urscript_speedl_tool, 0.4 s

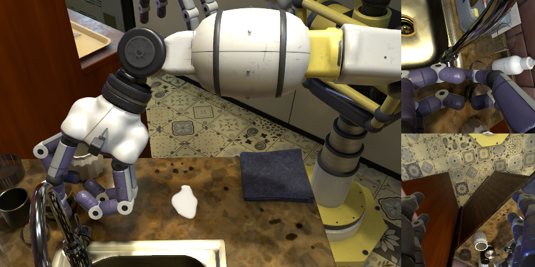R -59 437 908, 0 100 0, 64 0 -77, 202, tips 29 -117 235, 29 116 235, -29 116 235, -29 -116 235. L -255 583 433, -49 77 -42, -87 -45 18, 0, tips 0 0 235, 29 -18 173, -29 -18 173, -29 18 173. Camera 1505, 0 67 75, 100 0 0

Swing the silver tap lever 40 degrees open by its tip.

speedl(in_tool([0.000, 0.000, 0.000, 0.00, 0.00, 0.00]), a=5) # right
rq_move(0) # right
set_thumb([0.000, 0.000, 0.000]) # right
set_index([0.000, 0.000, 0.000]) # right
set_middle([0.000, 0.000, 0.000]) # right
set_ring([0.000, 0.000, 0.000]) # right
speedl(in_tool([0.010, -0.032, -0.004, 0.00, 0.00, 0.00]), a=5) # left
rq_move(255) # left
set_thumb([0.000, 0.000, 0.000]) # left
set_index([0.000, 0.000, 0.000]) # left
set_middle([0.000, 0.000, 0.000]) # left
set_ring([0.000, 0.000, 0.000]) # left
